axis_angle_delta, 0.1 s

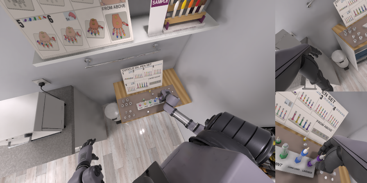R 298 -418 121, -1 0 -100, 81 -58 -1, 24, tips 15 27 124, 22 66 126, 5 66 125, -11 40 66, -27 38 59. L 300 260 230, 0 0 -100, -97 26 0, 96, tips 15 12 123, 26 -105 124, 5 -106 125, -16 -106 122, -40 -102 103. Base. Camera 206 -37 960, 31 -25 -92, -63 -78 0

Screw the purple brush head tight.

right position: -0.1 -0.1 0.1; rotation: 0.01 -0.01 1.00 28.0; gripper: 2.3; thumb: 0.1 0.0 0.0; index: 0.0 0.0 0.0; middle: 0.0 0.0 0.0; ring: 0.0 0.0 0.0; little: 0.0 0.0 0.0
left position: 0.0 0.0 0.0; rotation: 0.77 -0.62 0.16 0.1; thumb: 0.0 0.0 0.0
base: 0.0 0.0 0.0
